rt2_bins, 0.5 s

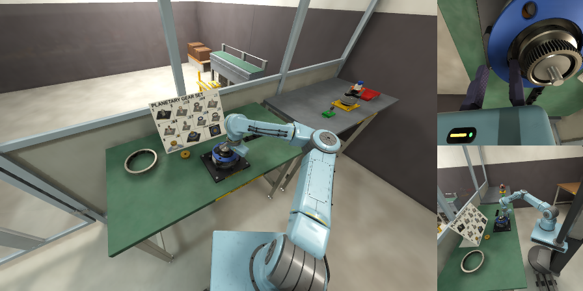R 508 133 109, 2 2 -100, 67 74 3, 33. Base. Head 2 46. Camera 21 187 672, 70 2 -72, 3 -100 0

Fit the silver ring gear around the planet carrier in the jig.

0 127 127 129 163 97 125 139 128 128 128 128 128
